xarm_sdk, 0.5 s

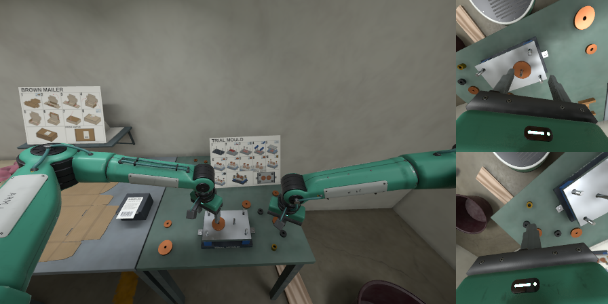R 442 -204 155, 0 -1 -100, 42 91 -1, 0. L 483 72 164, 1 0 -100, 51 86 1, 74. Base. Camera 143 -3 720, 81 -1 -59, -1 -100 0
right.set_servo_cartesian([442.3, -204.3, 154.9, -179.6, 0.2, 154.9])
right.set_gripper_position(0)
left.set_servo_cartesian([482.8, 71.7, 164.0, 179.5, 0.4, 149.4])
left.set_gripper_position(571)
base.move(0.0, 0.0, 0.0)

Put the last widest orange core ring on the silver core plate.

right.set_servo_cartesian([442.6, -202.7, 155.3, -179.5, 0.3, 154.9])
left.set_servo_cartesian([444.9, 202.6, 133.7, 179.5, 0.2, 149.4])
base.move(-0.1, 0.1, 0.0)
